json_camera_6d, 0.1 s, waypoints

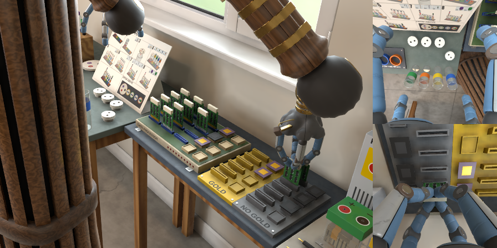R 330 116 1256, -5 87 49, 15 -48 86, 9, tips 0 -15 177, 12 -3 177, -3 14 177, -14 3 177. L -283 -356 1567, -5 85 53, 100 8 -4, 195, tips 0 110 179, 110 0 179, 0 -110 179, -110 0 179. Base. Camera 791, 5 -86 -50
{"right": {"position": [0.330, 0.116, 1.256], "rotation": [-0.988, -0.115, 0.103, 0.146, -0.481, 0.864], "gripper": 0.009, "thumb": [0.000, -0.015, 0.177], "index": [0.012, -0.003, 0.177], "middle": [-0.003, 0.014, 0.177], "ring": [-0.014, 0.003, 0.177]}, "left": {"position": [-0.283, -0.356, 1.567], "rotation": [0.071, -0.529, 0.846, 0.996, 0.078, -0.035], "gripper": 0.195, "thumb": [0.000, 0.110, 0.179], "index": [0.110, 0.000, 0.179], "middle": [0.000, -0.110, 0.179], "ring": [-0.110, 0.000, 0.179]}, "base": [0.000, 0.000, 0.000]}

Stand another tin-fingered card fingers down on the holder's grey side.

{"right": {"position": [0.330, 0.117, 1.257], "rotation": [-0.989, -0.115, 0.096, 0.141, -0.493, 0.858], "gripper": 0.009, "thumb": [0.000, -0.016, 0.177], "index": [0.013, -0.003, 0.177], "middle": [-0.002, 0.015, 0.177], "ring": [-0.015, 0.003, 0.177]}, "left": {"position": [-0.284, -0.356, 1.567], "rotation": [0.071, -0.528, 0.846, 0.996, 0.076, -0.037], "gripper": 0.195, "thumb": [0.000, 0.110, 0.179], "index": [0.110, 0.000, 0.179], "middle": [0.000, -0.110, 0.179], "ring": [-0.110, 0.000, 0.179]}, "base": [0.000, 0.000, 0.000]}
